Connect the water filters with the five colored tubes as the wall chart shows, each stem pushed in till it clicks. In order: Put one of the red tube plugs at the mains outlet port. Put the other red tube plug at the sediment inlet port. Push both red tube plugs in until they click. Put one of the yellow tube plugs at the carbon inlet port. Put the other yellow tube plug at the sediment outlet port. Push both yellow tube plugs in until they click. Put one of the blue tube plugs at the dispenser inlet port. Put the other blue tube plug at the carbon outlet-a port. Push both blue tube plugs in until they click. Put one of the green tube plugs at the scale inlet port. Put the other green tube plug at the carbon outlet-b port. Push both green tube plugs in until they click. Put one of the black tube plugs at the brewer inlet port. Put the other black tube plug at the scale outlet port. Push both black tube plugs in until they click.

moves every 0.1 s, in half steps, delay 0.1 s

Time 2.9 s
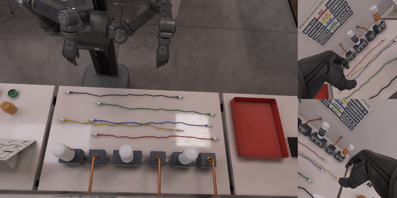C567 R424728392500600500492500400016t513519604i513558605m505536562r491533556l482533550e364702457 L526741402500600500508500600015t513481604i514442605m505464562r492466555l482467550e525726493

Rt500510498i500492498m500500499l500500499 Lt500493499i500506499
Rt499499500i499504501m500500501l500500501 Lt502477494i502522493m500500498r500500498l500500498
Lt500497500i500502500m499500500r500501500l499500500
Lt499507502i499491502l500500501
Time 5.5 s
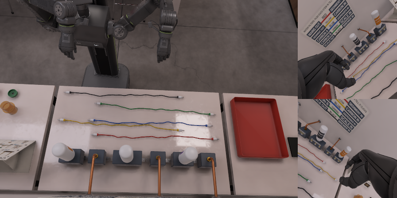C567 R424714393500600500492500400014t512520604i513558606m505536563r491533555l482533551e364688457 L525727402500600500508500600015t512480605i513441605m505464562r492466556l482467550e525711493

R497446503e503450500 L497446503e500450500
R499448501e503450500 L497448503e500450500
R499450501e501450499 L497450503e500452500
R497450503e501450499 L499448501e501450499
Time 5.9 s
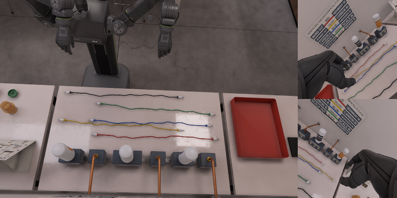C567 R424705393500600500492500400014t512520604i513558606m505536563r491533555l482533551e364679457 L525717402500600500508500600015t512480605i513441605m505464562r492466556l482467550e525702493

R497450503e500450500 L499450501e501452499
R497448503e501450501 L497446503e501450499
R497450503e501450499 L497448503e500450500
R499450504e500450500 L497450503e501450501
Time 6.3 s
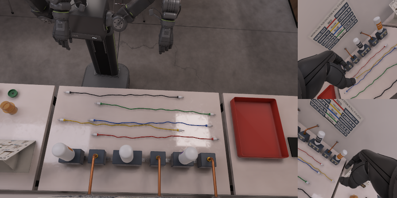C567 R424696393500600500492500400014t512520604i513558606m505536563r491533555l482533551e364670457 L525708402500600500508500600015t512480605i513441605m505464562r492466556l482467550e525693493

R499448504e501450499 L497448503e500450500
R497450503e500450500 L497450503e501450501
R497448503e501450499 L497446503e500450500
R497448503e501450499 L497446503e500450500
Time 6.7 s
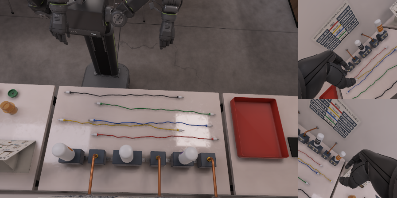C567 R424687393500600500492500400014t512520604i513558606m505536563r491533555l482533551e364661457 L525700402500600500508500600015t512480605i513441605m505464562r492466556l482467550e525684493

R497448503e501450499 L497448503e500450500
R497450503e501450499 L497450503e501452501
R497448503e501450499 L497448503e501450499
R497448503e500448500 L497448503e501450499
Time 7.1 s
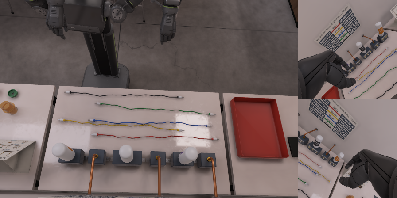C567 R424678393500600500492500400014t512520604i513558606m505536563r491533555l482533551e364652457 L525691402500600500508500600015t512480605i513441605m505464562r492466556l482467550e525675493

R497446503e503448500 L499446504e500448500
R497448503e500448500 L499448504e500450500
R497446503e501448499 L497446503e500450500
R497448503e501448499 L497446503e501448499
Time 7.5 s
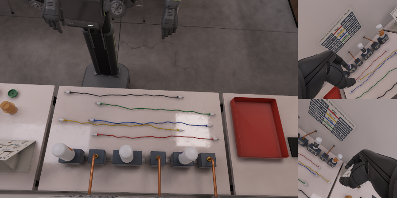C567 R424669393500600500492500400014t512520604i513558606m505536563r491533555l482533551e364643457 L525681402500600500508500600015t512480605i513441605m505464562r492466556l482467550e525666493

R497450503e500448500 L497448503e501450501
R497458503e499448501 L497456503e503452503
R499468504e499456501 L497468503e503462503
R497478506e499472501 L497478503e501476501
